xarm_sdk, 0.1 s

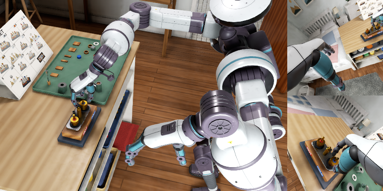R 778 208 950, 0 -1 -100, 93 36 0, 18, tips 10 31 154, 35 84 155, 9 55 87. L 451 679 1228, 1 0 -100, -100 0 -1, 119, tips 21 14 152, 30 -130 154, 6 -130 154. Camera 505 1171 1927, 0 -73 -68, -100 -6 6
right.set_servo_cartesian([778.5, 207.5, 949.6, -179.9, 0.3, 111.3])
right.set_gripper_position(130)
right.move_thumb(9.5, 31.1, 153.9)
right.move_index(34.6, 84.1, 154.8)
right.move_middle(8.9, 55.3, 87.1)
left.set_servo_cartesian([451.0, 679.0, 1228.5, -179.7, -0.2, -90.0])
left.set_gripper_position(850)
left.move_thumb(21.4, 13.5, 151.9)
left.move_index(29.9, -129.6, 153.6)
left.move_middle(5.8, -130.1, 154.5)

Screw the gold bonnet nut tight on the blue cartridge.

right.set_servo_cartesian([778.5, 207.4, 949.7, -179.9, 0.3, 111.3])
right.set_gripper_position(28)
right.move_thumb(1.5, 42.1, 152.9)
right.move_index(43.6, 74.1, 153.8)
right.move_middle(8.9, 55.3, 87.2)
left.set_servo_cartesian([451.0, 679.0, 1228.5, -179.7, -0.2, -90.1])
